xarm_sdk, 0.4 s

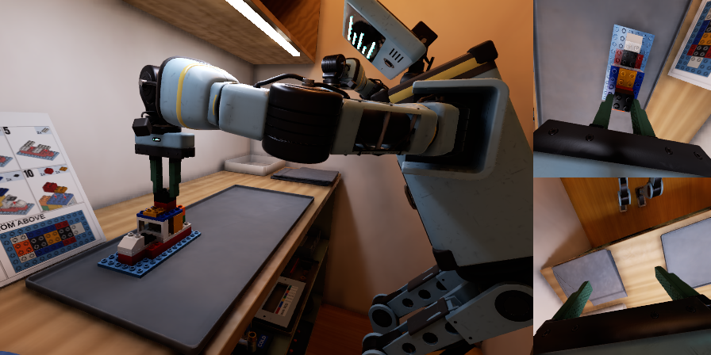R 401 -202 1125, -1 0 -100, 0 100 0, 110. L 547 491 963, 0 0 -100, 99 15 0, 31. Camera 115 890 1125, 43 -87 -22, -89 -46 6
right.set_servo_cartesian([400.7, -201.8, 1125.2, 180.0, -0.4, 179.9])
right.set_gripper_position(850)
left.set_servo_cartesian([547.3, 491.0, 963.0, -179.9, -0.3, 98.4])
left.set_gripper_position(236)

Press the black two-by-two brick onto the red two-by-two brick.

right.set_servo_cartesian([401.3, -200.9, 1125.3, 180.0, -0.4, 180.0])
left.set_servo_cartesian([546.6, 491.5, 963.1, -179.7, -0.2, 98.4])
left.set_gripper_position(352)
